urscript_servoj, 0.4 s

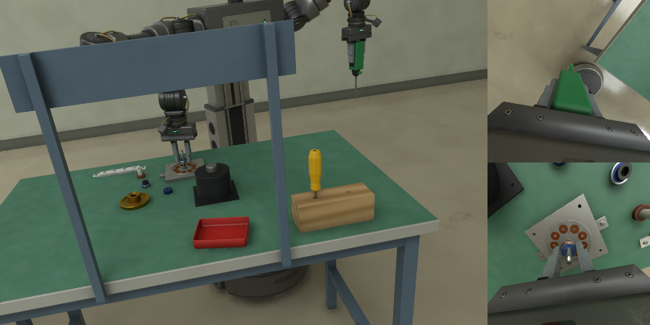R joints 99 69 -120 124 -70 -10 0, 370 -432 50, 0 0 -100, -60 -80 0, 28. L joints 134 48 -122 134 -72 22 -9, 395 318 254, 0 0 -100, 0 -100 0, 42. Torso joints 775. Base. Camera 1594 -835 575, -81 42 -41, 49 86 -10
servoj([1.7208, 1.1970, -2.0968, 2.1575, -1.2146, -0.1670, -0.0078]) # right
rq_move(190) # right
servoj([2.3366, 0.8358, -2.1263, 2.3328, -1.2605, 0.3866, -0.1540]) # left
rq_move(158) # left
set_torso([0.775])
set_base([0.000, 0.000, 0.0000])

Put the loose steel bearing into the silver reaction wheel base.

servoj([1.6469, 1.2020, -2.0345, 2.1373, -1.2210, -0.1808, 0.8972]) # right
rq_move(212) # right
servoj([2.3388, 0.8310, -2.1240, 2.3294, -1.2612, 0.3921, -0.1529]) # left
rq_move(185) # left
set_base([0.000, 0.000, -0.0001])
